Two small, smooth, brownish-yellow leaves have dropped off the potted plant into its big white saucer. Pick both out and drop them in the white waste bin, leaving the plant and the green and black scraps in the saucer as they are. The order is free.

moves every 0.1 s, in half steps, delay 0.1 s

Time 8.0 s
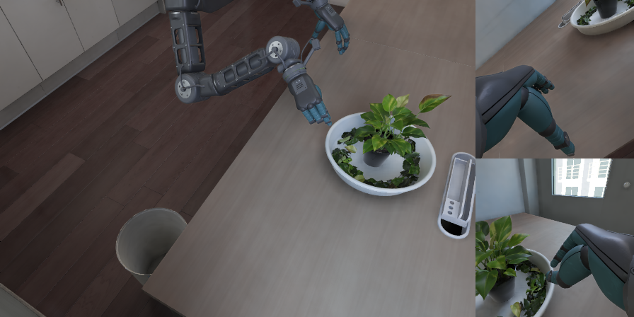C550 R555665420557579476491477403002t515534624i516559626m506544574r490541566e457683481 L573677526499600499419500558096t515512623i521394624m504394625r487393622e585654624

R551538507509508500500
R557544509511508501500
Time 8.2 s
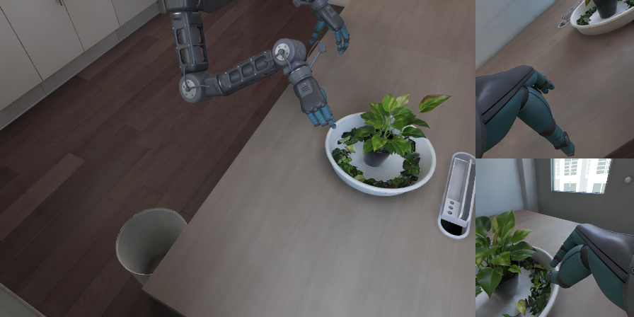C550 R560669421556580477489480403002t515534624i516559626m506544574r490541566e461683482 L573677526499600499419500558096t515512623i521394624m504394625r487393622e585654624

R557548509512510502500
R552546508511512504500
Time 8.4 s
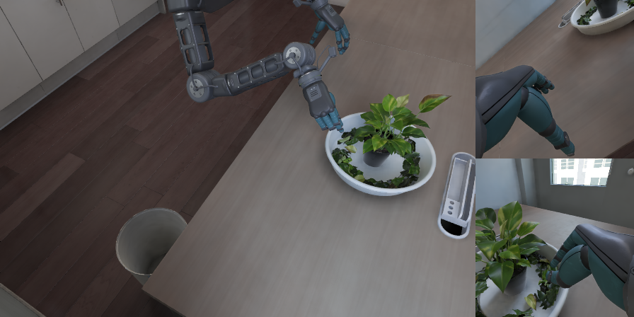C550 R566674422555581479486484402002t515534624i516559626m506544574r490541566e467683484 L573677526499600499419500558096t515512623i521394624m504394625r487393622e585654624

R544542506509512505500
R534538505507512504500
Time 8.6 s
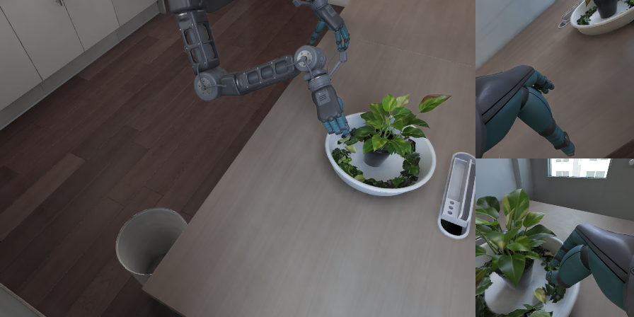C550 R572679422552583480482488402002t515534624i516559626m506544574r490541566e473683486 L573677526499600499419500558096t515512623i521394624m504394625r487393622e585654624

R525530505504510505500
R516520504503508504500
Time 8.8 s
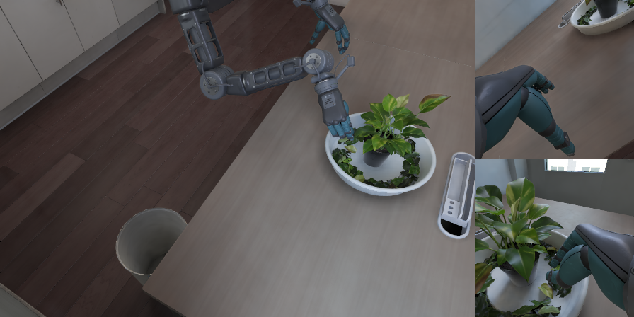C550 R575683423550584480478490403002t515534624i516559626m506544574r490541566e477683487 L573677526499600499419500558096t515512623i521394624m504394625r487393622e585654624

R508510502
hold
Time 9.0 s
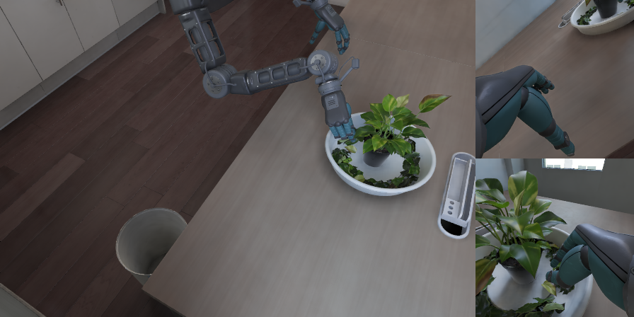C550 R577684423549585479475490404002t515534624i516559626m506544574r490541566e480682488 L573677526499600499419500558096t515512623i521394624m504394625r487393622e585654624

R500500500
hold
R500502500
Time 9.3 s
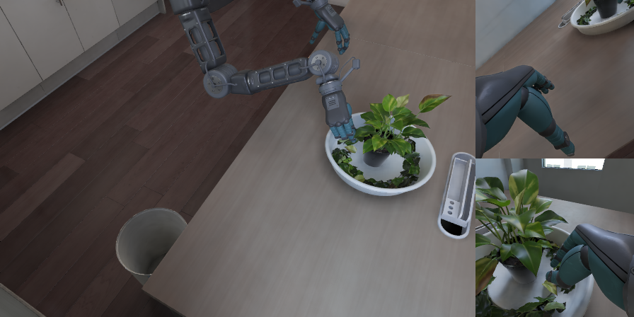C550 R577684423549585479475490404002t515534624i516559626m506544574r490541566e481682488 L573677526499600499419500558096t515512623i521394624m504394625r487393622e585654624

R504508500502506501500
R508516502502512501500
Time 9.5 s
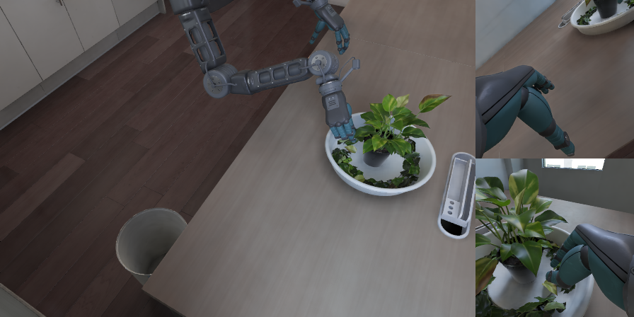C550 R577685423549585479475490404002t515534624i516559626m506544574r490541566e480682488 L573677526499600499419500558096t515512623i521394624m504394625r487393622e585654624

R513520505501514503500
R513524505501516503500
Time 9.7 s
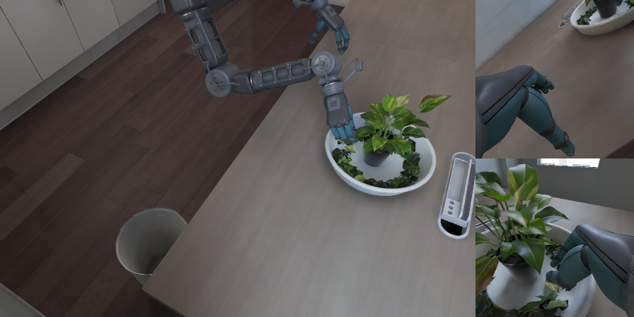C550 R578687423547585477470491405002t515534624i516559626m506544574r490541566e482682489 L573677526499600499419500558096t515512623i521394624m504394625r487393622e585654624

R511524504501518503500
R510522503501518503500e523490504
